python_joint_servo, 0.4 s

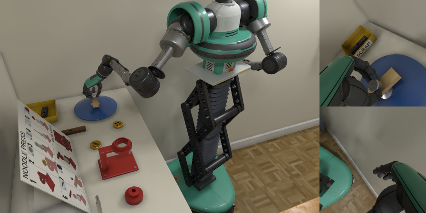R joints -49 2 -2 126 0 -65 0, 134 -199 820, -42 -1 -91, 91 3 -42, 96, tips 15 -12 123, 21 106 124, 4 106 125, -13 107 122, -28 104 102. L joints -31 55 17 112 21 -73 74, 343 516 966, -1 -1 -100, -53 -85 1, 20, tips 17 -32 123, 23 -66 125, 6 -67 124, -10 -40 62, -21 -39 56. Torso joints 432. Base. Camera -757 959 1711, 63 -51 -58, -62 -79 1
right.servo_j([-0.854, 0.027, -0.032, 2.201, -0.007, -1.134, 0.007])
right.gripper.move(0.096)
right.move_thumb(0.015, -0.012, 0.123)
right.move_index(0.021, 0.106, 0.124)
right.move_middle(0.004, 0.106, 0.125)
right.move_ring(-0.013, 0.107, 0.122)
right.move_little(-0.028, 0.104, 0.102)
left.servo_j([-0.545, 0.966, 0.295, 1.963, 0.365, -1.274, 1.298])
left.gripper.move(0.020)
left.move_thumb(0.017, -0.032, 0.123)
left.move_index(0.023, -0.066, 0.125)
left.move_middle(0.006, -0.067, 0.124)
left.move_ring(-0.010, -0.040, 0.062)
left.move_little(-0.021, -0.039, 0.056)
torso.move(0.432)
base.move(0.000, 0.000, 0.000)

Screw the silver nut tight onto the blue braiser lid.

right.servo_j([-0.853, 0.026, -0.033, 2.201, -0.008, -1.135, 0.007])
left.servo_j([-0.975, 1.110, 0.608, 1.850, 1.027, -0.638, 0.285])
left.gripper.move(0.004)
left.move_thumb(0.018, -0.053, 0.115)
left.move_index(0.022, -0.053, 0.121)
left.move_middle(0.006, -0.055, 0.120)
left.move_ring(-0.009, -0.040, 0.059)
left.move_little(-0.021, -0.039, 0.053)
